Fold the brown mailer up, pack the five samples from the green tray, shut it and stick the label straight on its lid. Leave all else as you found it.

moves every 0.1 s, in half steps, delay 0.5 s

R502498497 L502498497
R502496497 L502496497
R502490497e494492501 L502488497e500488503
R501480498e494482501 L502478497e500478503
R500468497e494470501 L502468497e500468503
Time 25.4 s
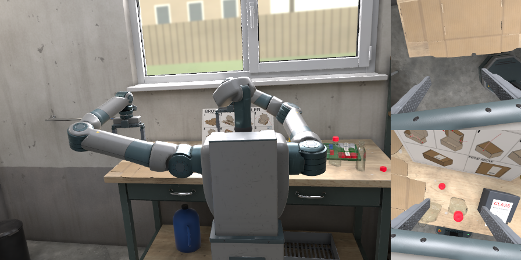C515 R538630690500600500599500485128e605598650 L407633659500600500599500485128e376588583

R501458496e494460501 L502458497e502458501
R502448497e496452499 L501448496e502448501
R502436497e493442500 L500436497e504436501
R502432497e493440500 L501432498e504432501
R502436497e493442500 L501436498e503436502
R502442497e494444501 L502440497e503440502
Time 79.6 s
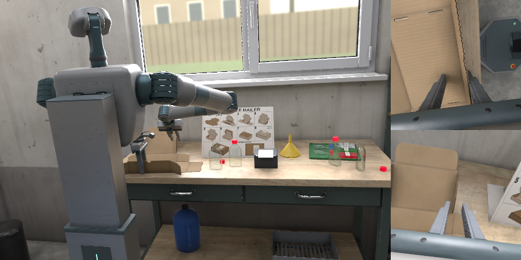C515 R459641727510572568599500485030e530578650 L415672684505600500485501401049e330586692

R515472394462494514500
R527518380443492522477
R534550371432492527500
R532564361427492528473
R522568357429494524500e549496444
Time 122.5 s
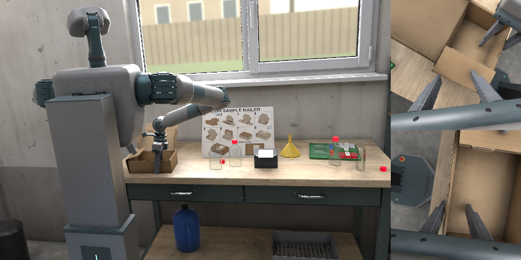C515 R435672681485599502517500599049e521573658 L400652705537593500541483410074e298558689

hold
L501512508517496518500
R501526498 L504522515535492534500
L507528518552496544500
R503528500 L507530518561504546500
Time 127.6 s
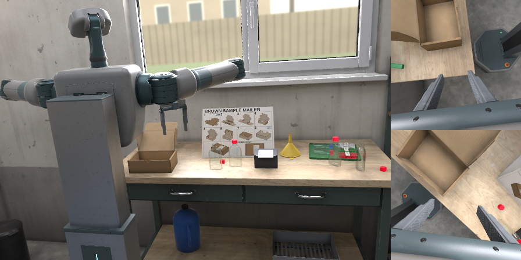C515 R463619683500600500591500542108e540539648 L365635698534594494483500401060e269545667

hold
hold
R502498497
L501500498 B499496504
B498488510
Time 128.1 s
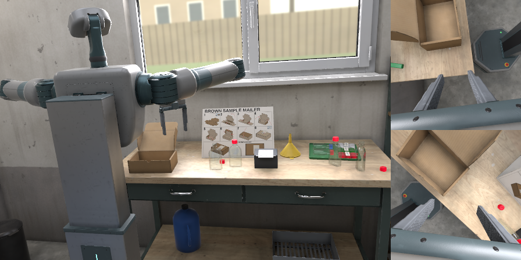C515 R463619683500600500591500543108e540539648 L364635697534594494483500401060e268545666

R504500495500500500500 B497478518
B496469525
B494462531
B493455537
B493448542
B493442547
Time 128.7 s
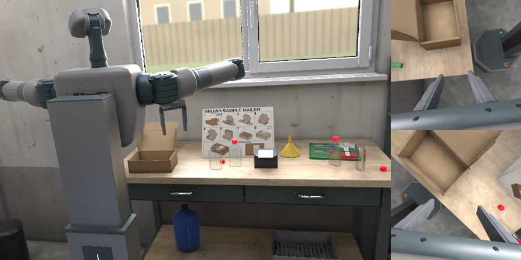C515 R463619683500600500590500544108e541539649 L364635696534594494484500401060e269545664

B493438551
B492435554
B492433555
B492432556
R501498498 B492431556
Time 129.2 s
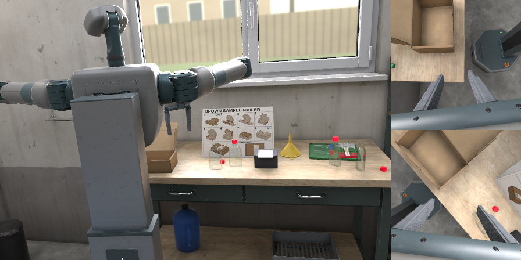C515 R470619682500600500583500556108e554539661 L370635681535594499499500400060e283545632

B492433556
B492436554
B493439550
B493443546
B493450542
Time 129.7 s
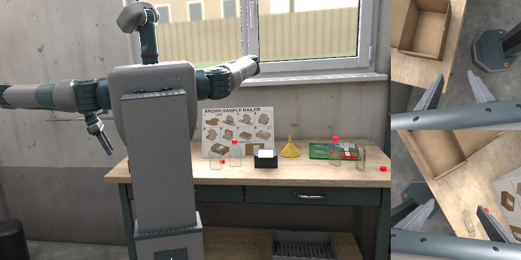C515 R480619684500600500569500572108e566539681 L382635662534594507519500402060e307545596

B494457536
B495464530
B496472523
B497480516
B498489509
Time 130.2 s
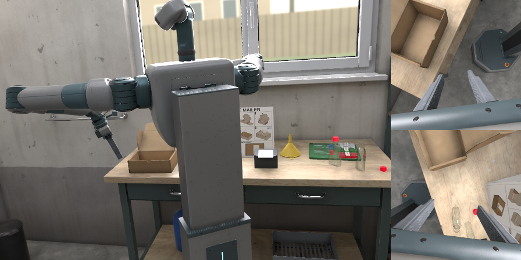C515 R489620688500600500554500584108e572539700 L397635647532594513538500407060e334545568

hold
hold
hold
hold
hold
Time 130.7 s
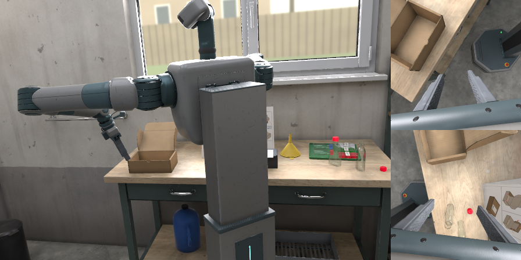C515 R493620690499600500546500589108e574539708 L405635642530594516546500411060e347545559

hold
R547500510502510501500
R589500524502518501500
R625502534503526502500
R642502537502528504500
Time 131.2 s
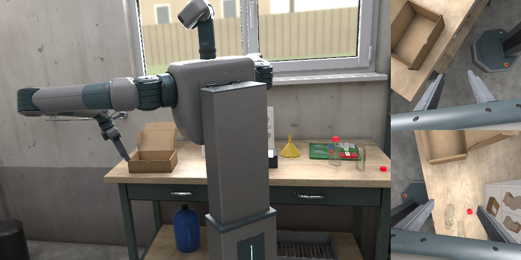C515 R492619689500600500546500589108e574539709 L404635641531594516546500411060e347545558

R647504538502530504500e655504446
R644504538503530502500
R642502537503530502500
R641500538503530502500
R642502537503530502500e631508416
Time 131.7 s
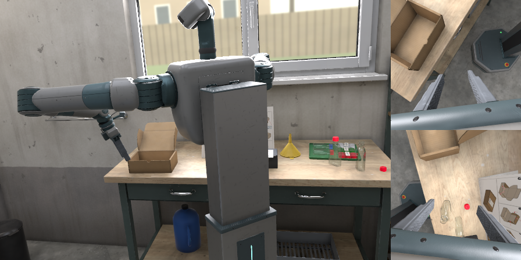C515 R502620693499600501552500585108e586540707 L404635641531594516546500411060e347545558

R644504535503530502500e619508412
R645504534504532501500
R646506532504532501500
R646504529504532501500
R645504526504532501500
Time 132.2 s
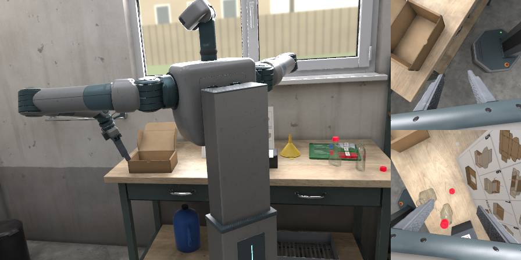C515 R533620702496600504570500571108e623542691 L405635641531594516546500411060e347546558

R646504522504532501500
R647506518504532501500
R648506513504532501500
R647508510504532501500
R648508506504532501500e548510399
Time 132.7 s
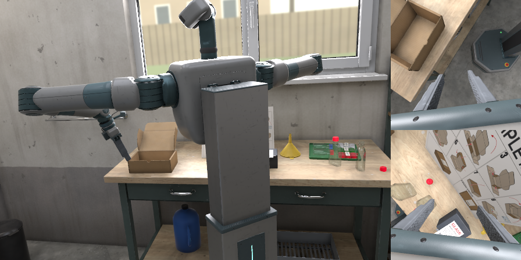C515 R562622709496600507584500554108e645544670 L405635641531594516546500411060e347545558

R649508502504534501500e543512400
R650510500506534499500e537512408
R648510499506534499500e530512413
R648512499506532499500e526508419
R647512498506532499500e521508426
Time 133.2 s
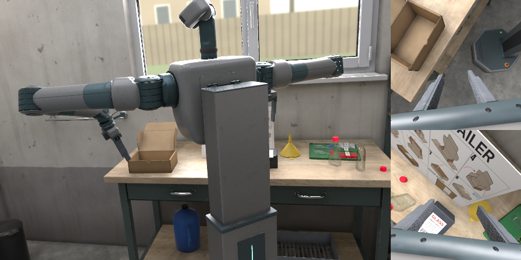C515 R591623713496599510594500534108e659546649 L405635641531594516546500411060e347545558

R647514498506530499500e516506435
R647516500504530498500e512506447
R647518500504528498500e509508454
R648520503504528498500e506508465
R646522502504526498500
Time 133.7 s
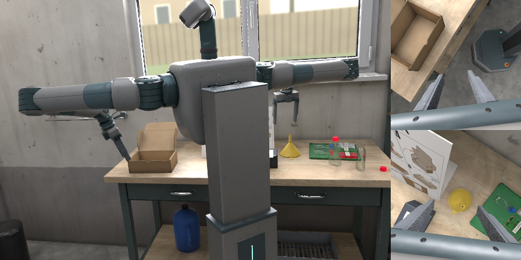C515 R621626714498599514599500512108e666548631 L405635641530594516546500411060e347545558

R646526502504526498500
R646528502504524498500
R645528504504524498500e499506502
R645526504504524498500e497510510
R645526504504524498500
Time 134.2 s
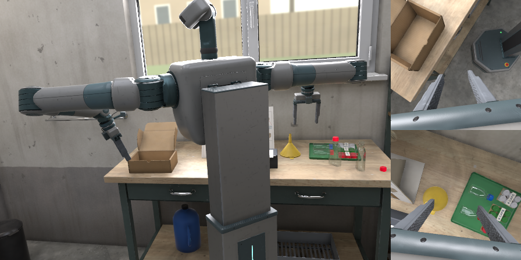C515 R647629715501599516600500494108e668549623 L405635641530594516546500411060e347545558

R644528505504524498500
R640536507504522498500
R617560510504518498500
R588578516502514497500
R555564514
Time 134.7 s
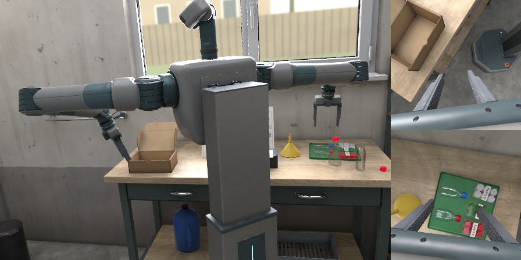C515 R679636716504598518597501476108e668551622 L405635641530594516546500411060e347546558

R528536509
hold
R504500498502500497500
hold
hold
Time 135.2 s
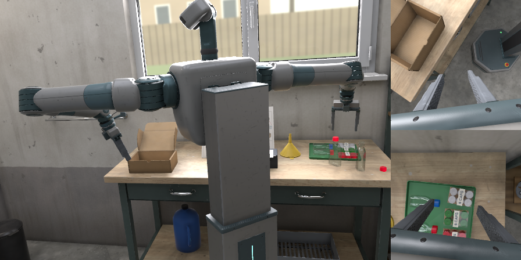C515 R702646718505598519593502464108e665552632 L405635641530594516546500411060e347546558

R497528500500502500500e490494530
R496556502e480488557
R498574503e468490579
R502574504500502500500
R505564506
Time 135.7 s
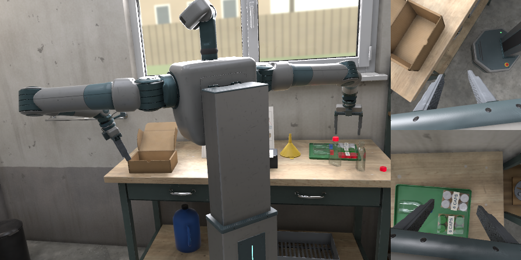C515 R706650720507598519593501462108e664552637 L405635641530594516546500411060e347546558

R508552506501502498500
R506534505
hold
hold
hold
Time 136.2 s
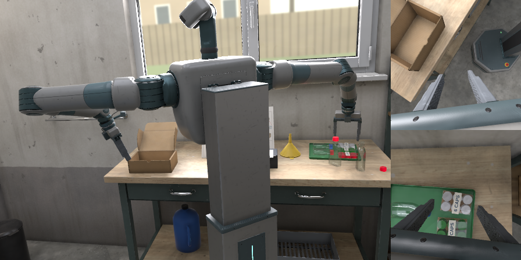C515 R705662721506598519592501462108e658551651 L405635641530594516546500411060e347545558

hold
R497498498500500500472
hold
hold
hold
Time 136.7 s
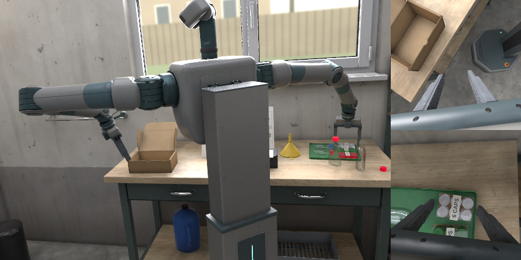C515 R706668722507598519592501461108e654553658 L405635641530594516546500411060e347545558

R498494496
R496476492
R494456488
R494438485e546480419
R489418482e547478400
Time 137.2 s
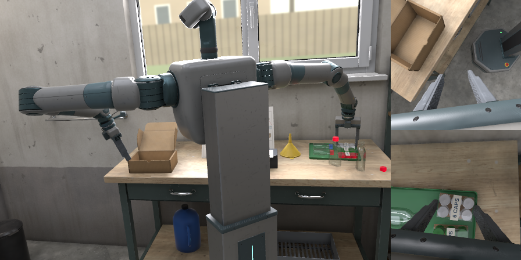C515 R706668722507598519592501461091e654553658 L405635641530594516546500411060e347545558

R487396478
R470384477501496498500
R441386478501490498500
R410402480501484498500
R385422484501480498500
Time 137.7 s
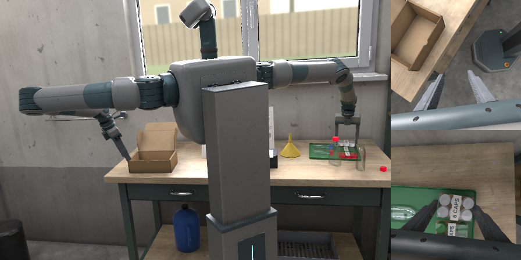C515 R705661720507598519592501461091e660550646 L405635641530594516546500411060e347545558

R366442485500476500500
R357456488499474502500
R352462487499474502500
R351466486499474502500
R349468484499474502500
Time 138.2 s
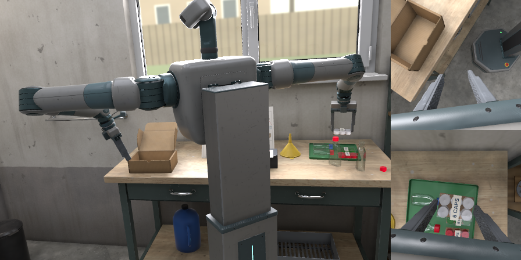C515 R695643716507598520594500466091e666545629 L405635641530594516546500411060e347545558

R348468486499474502500e501494496
R350470487499474502500e498500509
R350472490499472502500e498504516
R349476492499472502500
R349478492499472502500
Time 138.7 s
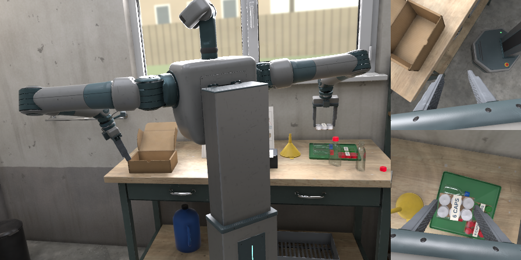C515 R667634714505598521598499482091e668539620 L405635641530594516546500411060e347545558

R349480494499470502500
R350484497499470502500
R350486500499470502500
R350488500500470503500
R350490500500468503500
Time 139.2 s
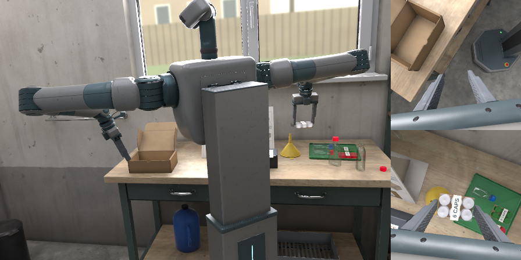C515 R635628712500598521600499502091e668539623 L405635641530594516546500411060e347545558

R350490500499468502500
R350490500499468502500
R348490499500470500500
R351494496502470501500
R350494493502470501500
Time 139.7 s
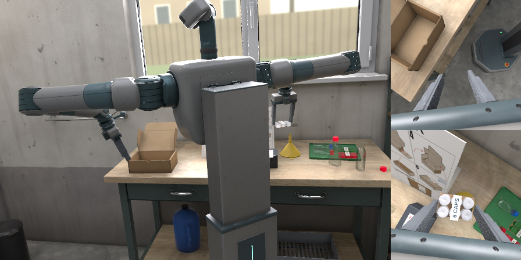C515 R608625712496598521598500520091e665540634 L405635641530594516546500411060e347545558

R351496488499470502500e426524615
R351498486499470502500e416522615
R352500484500472500500e409518614
R352502481502472501500
R351502478502472501500
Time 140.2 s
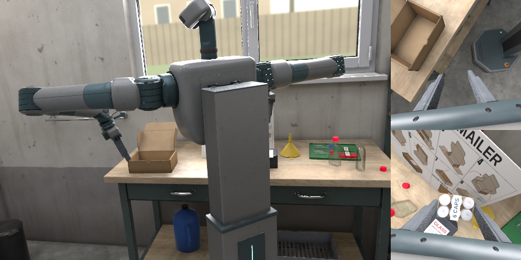C515 R578624713492598519591500541091e657545654 L405635641530594516546500411060e347545558

R352502477502472501500
R352504477499472502500
R352506477499472502500
R354508475500470500500e366522582
R353508472502470501500e362518574
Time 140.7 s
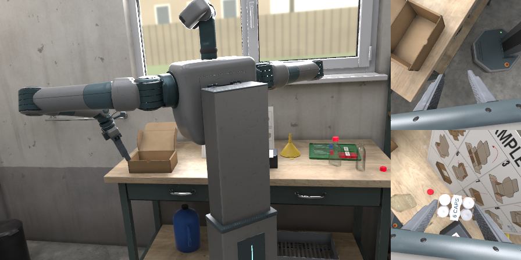C515 R548624710488598517582500558091e640550676 L405635641530594516546500411060e347545558

R354512468502468501500e361516566
R355516464500466503500
R357518460500464503500
R360522457502462501500
R362526454502460501500
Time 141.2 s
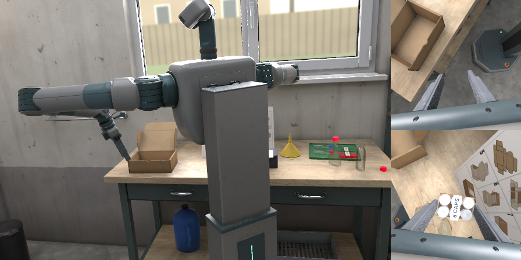C515 R516626705485598514567500574091e611555697 L405635641530594516546500411060e347545558

R363528452502458501500
R363530452500458503500e360520513
R364530455499460502500e361520506
R365528464499464502500e361518498
R366526475502472501500
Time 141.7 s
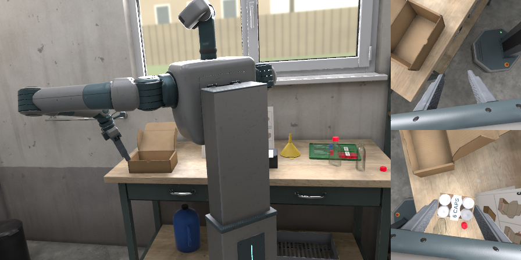C515 R487630697482598510546500589091e583560706 L405635641530594516546500411060e347545558

R368526489502480501500
R372524501502486501500
R372522514
R373518522
R375518526
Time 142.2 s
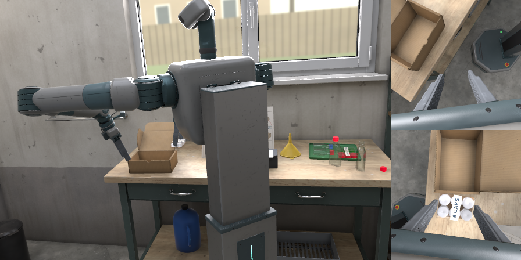C515 R459637689480598504522501598091e555564707 L405635641531594516546500411060e347545558

R376518529
R377518530e377506450
R377518530
R398514526
R435506516
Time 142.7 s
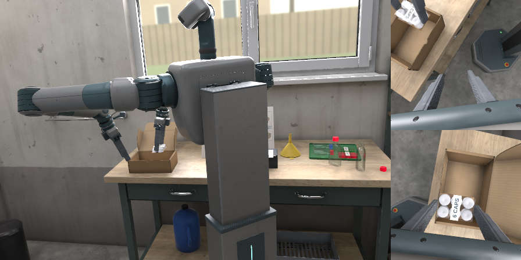C515 R433642692480598502515501599091e530567702 L405635641531594516546500411060e347545558

hold
hold
hold
hold
hold
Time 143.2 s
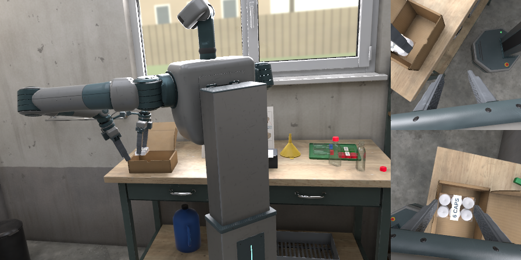C515 R410645696480598503515501599091e509568692 L404635641531594516546500411060e347545558

hold
hold
R503498500
hold
hold
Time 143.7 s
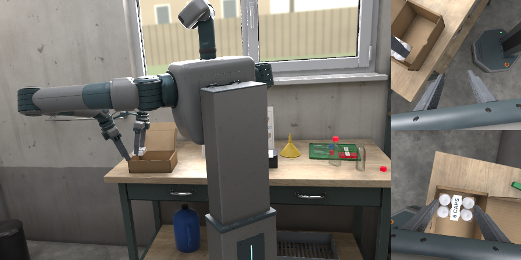C515 R409645697479598503516500599091e508568691 L405635641531594516546500411060e347545558

hold
R504532505
R507568510
R509596514500502500500
R511602516
R509592512
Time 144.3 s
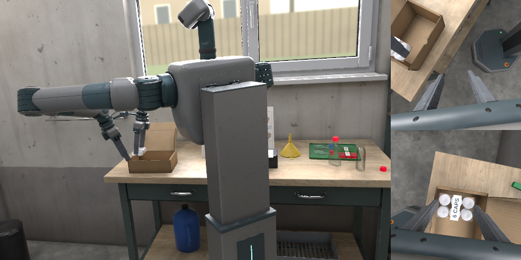C515 R409645697479598503516500599091e508568691 L405635641531594516546500411060e347545558

R506574505e488538476
R504548501
R504522501502500501512
hold
hold
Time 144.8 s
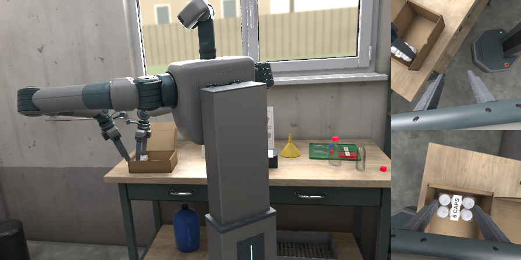C515 R410660700480598503516501599091e507576689 L405635641531594516546500411060e347545558

hold
R502492497
R502458494
R502418491
R509384484
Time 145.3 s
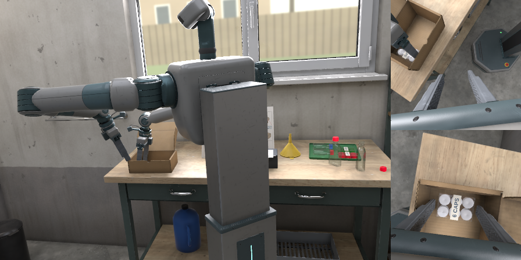C515 R410668700479598503516500599103e506581686 L405635641531594516546500411060e347545558

R524372478e526432539
R560392470e560442550
R598422466498500499503e588458556
R626450462e611478556
R640464463e622484551
R648472463498500499500e626488545
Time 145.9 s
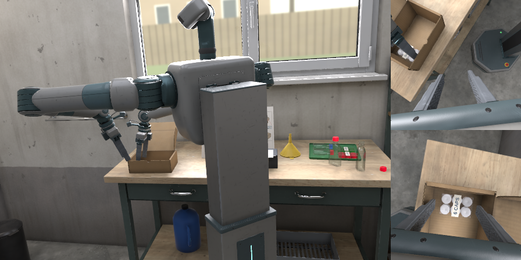C515 R410656699479598504517500599103e510573691 L404635641531594516546500411060e347545558

R649476464e630490537
R650476470498504499500e632486531
R650474480497510498500
R652472497498518496500
R652470511496524495500
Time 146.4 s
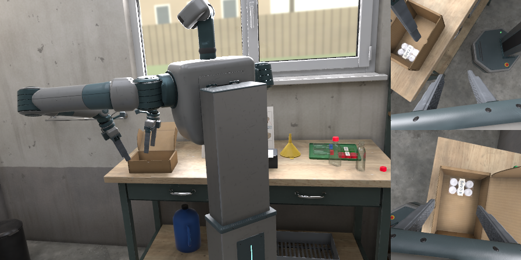C515 R430642693479598504517499599106e531567702 L405635641531594516546500411060e347545558

R649468524496530495500
R648468533496536495500
R646468539496538495500
R646468542496540495500e629472484
R647470540496538495500e630470477
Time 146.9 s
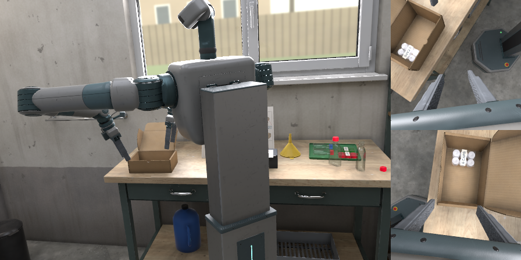C515 R459637689479598505523499597106e558564708 L405635641531594516546500411060e347545558

R648472539496538495500e630468470
R649476534496536495500
R650478530496534495500
R651484526496532495500
R650486523498530496500
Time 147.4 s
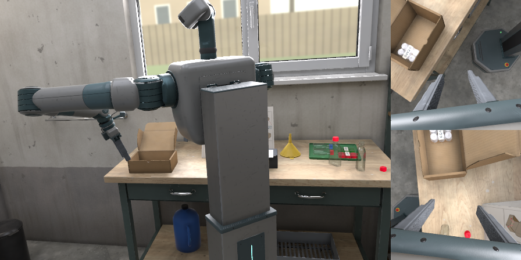C515 R488631697484598508546500589106e585559706 L405635641531594516546500411060e347545558

R650488520498528496500
R651490518498526496500
R650492517497526498500
R651492516497526498500
R650492513497526498500
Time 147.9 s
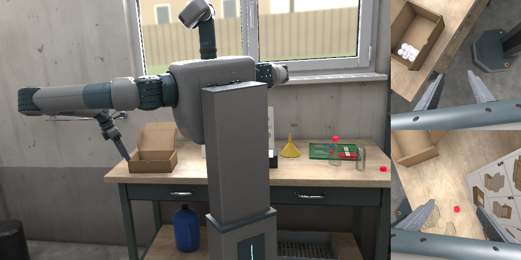C515 R517627704488599509566501575106e613554696 L405635641531594516546500411060e347545558

R650494513498526496500
R653496510498528496500
R652498507498528496500
R652498504497528498500
R652500501497528498500
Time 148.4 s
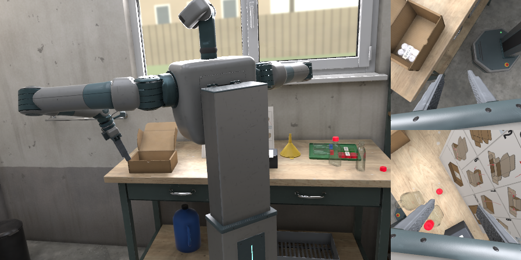C515 R544625708491599509577501563106e633551683 L405635641531594516546500411060e347545558

R650502497497528498500
R651504496497530498500e551480406
R650504493497530498500
R652506491497530498500
R650506490497528498500e533488420
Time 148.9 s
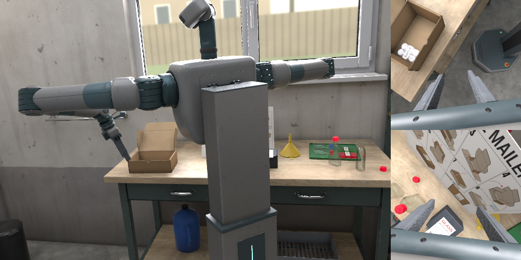C515 R574625711494599509588501548106e651547663 L405635641531594516546500411060e347545558

R650508490497528498500e526492429
R648510489497528498500e521496436
R650512487497528498500
R648516486497528498500
R648518486498528499500
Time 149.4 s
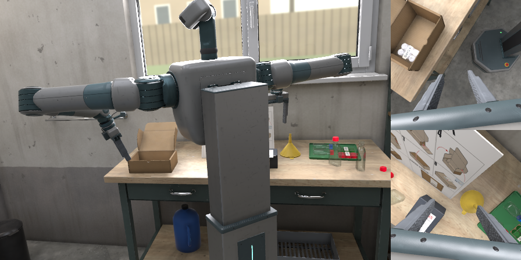C515 R607626711497600507596501527106e663542640 L405635641530594516546500411060e347545558

R648520483498528499500
R649522482498528499500e506498472
R647524480498528499500e504502481
R646526482497526498500e502508494
R644528481497526498500
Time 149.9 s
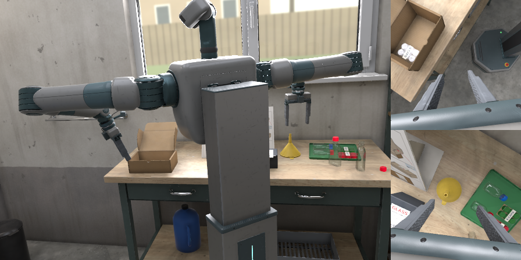C515 R637629709499600504600501508106e667540628 L405635641530594516546500411060e347545558

R644528481498526499500
R644530481498526499500
R640536480497526498500
R616560485497522498500
R587580488498516499500
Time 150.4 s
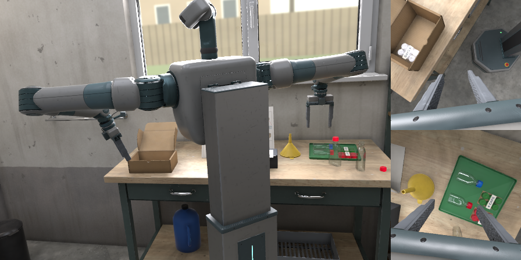C515 R666634706499600502599501489106e667541624 L405635641530594516546500411060e347545558

R550568493
R526540495
R510514497501502496500
hold
hold
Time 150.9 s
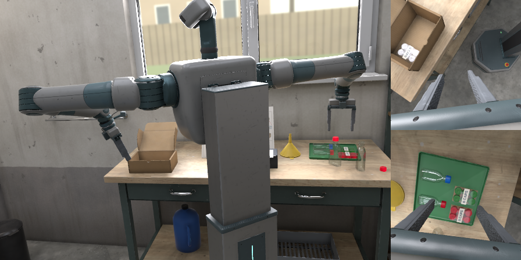C515 R693643704498600500596501472106e666544631 L405635641530594516546500411060e347545558

R500498497
hold
hold
hold
R497496498
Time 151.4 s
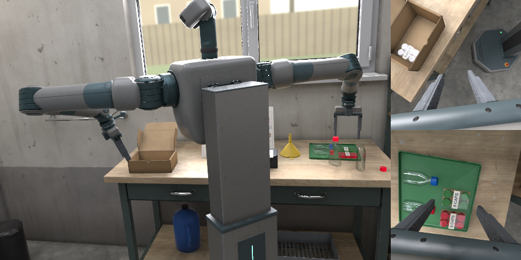C515 R698650703500600500595500470106e665545634 L405635641530594516546500411060e347545558

hold
hold
hold
R498528496
R498556496
